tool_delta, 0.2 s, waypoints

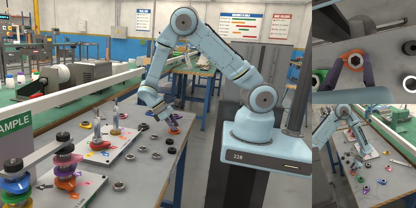R 101 374 958, 62 76 -19, -29 0 -96, 47. Camera 404, 2 27 96, 100 -6 0

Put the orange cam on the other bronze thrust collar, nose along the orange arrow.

R496500504500500500477
